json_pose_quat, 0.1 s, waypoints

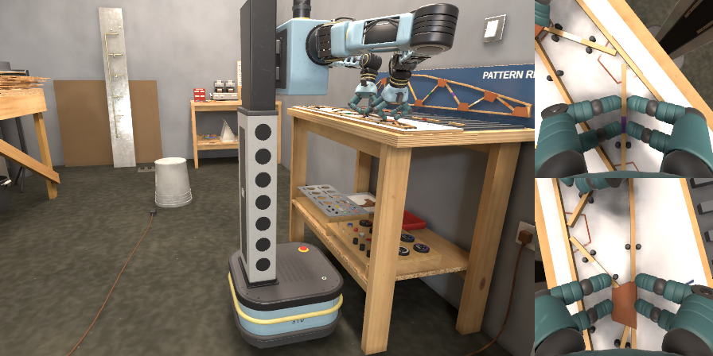R 356 -115 871, 9 41 -91, 98 -22 0, 24, tips 19 -21 109, 19 20 109, -19 21 109, -19 -21 109. L 338 29 870, -21 -25 -95, -76 65 0, 5, tips 19 11 109, 19 -10 109, -19 -9 109, -19 9 109. Base. Camera -364 -1180 998, 23 93 -28, 97 -24 0
{"right": {"position": [0.356, -0.115, 0.871], "rotation": [0.134, -0.763, -0.610, -0.168], "gripper": 0.024, "thumb": [0.019, -0.021, 0.109], "index": [0.019, 0.020, 0.109], "middle": [-0.019, 0.021, 0.109], "ring": [-0.019, -0.021, 0.109]}, "left": {"position": [0.338, 0.029, 0.870], "rotation": [0.147, 0.411, -0.897, 0.070], "gripper": 0.005, "thumb": [0.019, 0.011, 0.109], "index": [0.019, -0.010, 0.109], "middle": [-0.019, -0.009, 0.109], "ring": [-0.019, 0.009, 0.109]}, "base": [0.000, 0.000, 0.000]}

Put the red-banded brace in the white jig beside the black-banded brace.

{"right": {"position": [0.356, -0.116, 0.877], "gripper": 0.033, "thumb": [0.019, -0.024, 0.110], "index": [0.019, 0.025, 0.110], "middle": [-0.019, 0.024, 0.110], "ring": [-0.019, -0.025, 0.109]}, "left": {"position": [0.350, 0.025, 0.884], "gripper": 0.009, "thumb": [0.019, 0.012, 0.109], "index": [0.019, -0.013, 0.109], "middle": [-0.019, -0.012, 0.109], "ring": [-0.019, 0.012, 0.109]}}
